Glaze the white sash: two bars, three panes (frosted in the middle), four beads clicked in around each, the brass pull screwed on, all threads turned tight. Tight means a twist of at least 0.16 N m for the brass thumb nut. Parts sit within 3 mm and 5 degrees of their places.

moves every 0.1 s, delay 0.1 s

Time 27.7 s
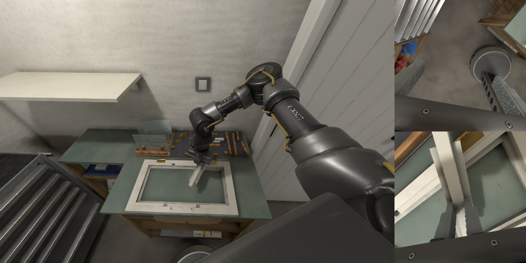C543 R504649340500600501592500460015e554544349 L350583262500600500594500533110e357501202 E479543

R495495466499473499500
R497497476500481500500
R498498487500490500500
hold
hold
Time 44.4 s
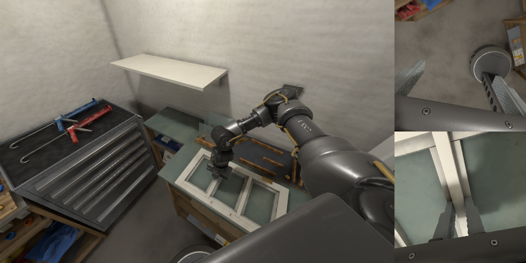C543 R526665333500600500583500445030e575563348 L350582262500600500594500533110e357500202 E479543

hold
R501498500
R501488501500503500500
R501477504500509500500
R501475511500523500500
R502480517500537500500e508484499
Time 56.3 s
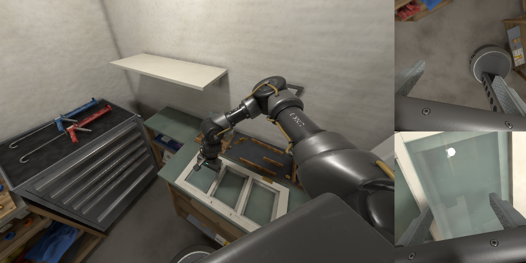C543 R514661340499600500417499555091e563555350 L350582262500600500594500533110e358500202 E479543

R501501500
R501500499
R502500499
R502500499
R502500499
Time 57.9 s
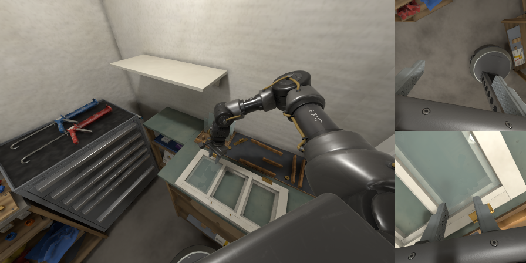C543 R525650360492600496452500588030e581548347 L350583262500600500594500533110e357500202 E479543

R519474544499528504500
R518474544499528504500
R519474544499529504500
R518473545500529504500
R519473545501529504500
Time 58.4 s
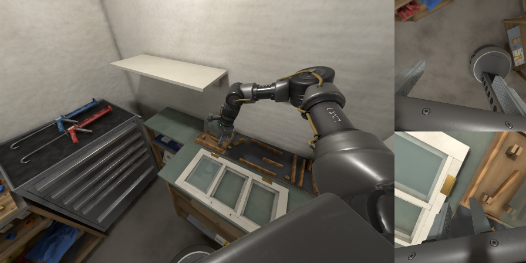C543 R534638380485599499495500600030e588545344 L350583262500600500594500533110e357500202 E479543

R518474544501528504500
R519475544501528504500e499492499
R518476542502527504500
R515480534502521503500
R511485525501516502500
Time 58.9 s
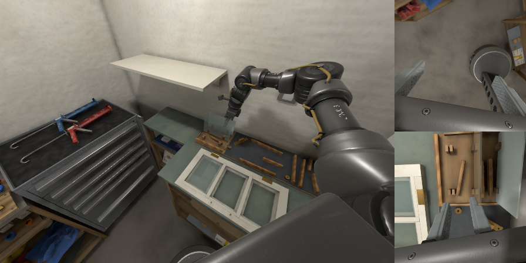C543 R544625401479597509542500591030e589541344 L350583262500600500594500533110e357500202 E479543

R505492514501508501500
hold
R500500500
hold
hold
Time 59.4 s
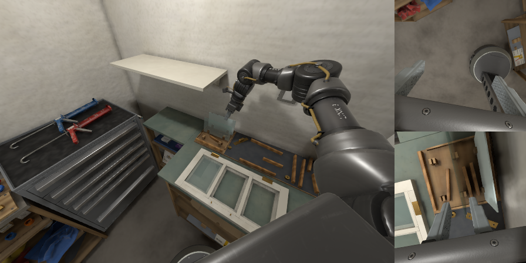C543 R547621408479597514555500584030e588541344 L350583262500600500594500533110e357500202 E479543

R493506504
R484514510
R474523515
R470527518
R477529513
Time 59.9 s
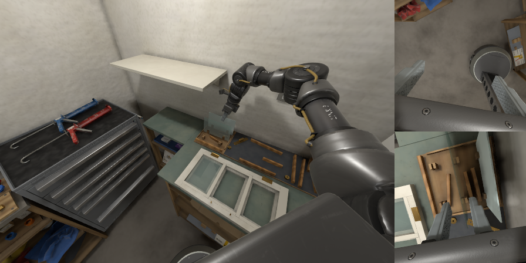C543 R542626412479597513555500584030e580544347 L350583262500600500594500533110e357500202 E479543

R488528507
R498524502
R501520500
R502512500
hold
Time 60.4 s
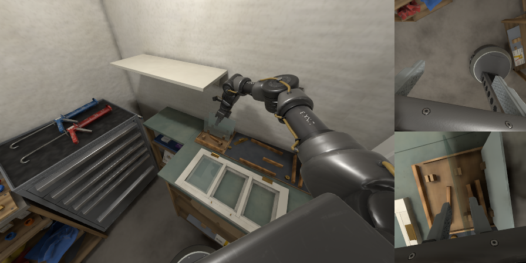C543 R535639415479597513554500584030e570553349 L350583262500600500594500533110e357500202 E479543

hold
hold
hold
hold
R500500500500500500470
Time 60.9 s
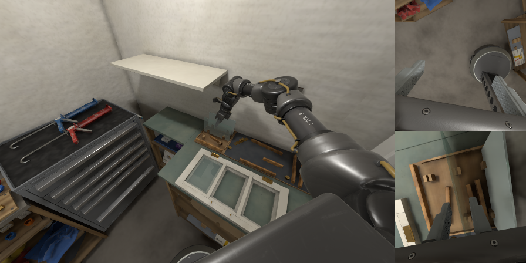C543 R536640415479597514555500584030e570554349 L350583262500600500594500533110e357500202 E479543

R500500500
hold
hold
hold
hold
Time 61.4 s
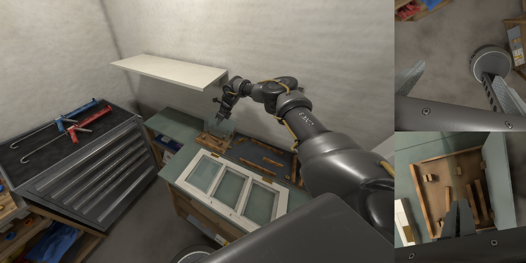C543 R536640415479597514555500584003e570554349 L350583262500600500594500533110e357500202 E479543

R500498500
R500491500
R500482500
R500475500
R500473499
R500471499
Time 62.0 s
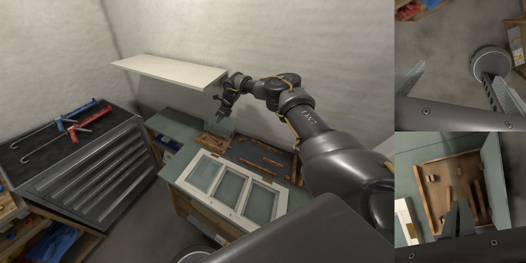C543 R536635415479597514555500584002e571551349 L350583262500600500594500533110e357500202 E479543

R500470499e501479498
R499472500e499480498
R499476500
R500486500
R500494500
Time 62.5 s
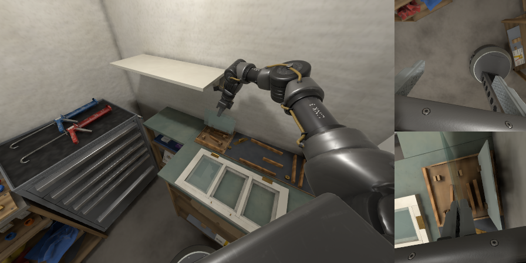C543 R536621415479597514555500584002e571542348 L350583262500600500594500533110e357500202 E479543

hold
hold
B500500495
B500500481
R501499500 L500500500 B500500464
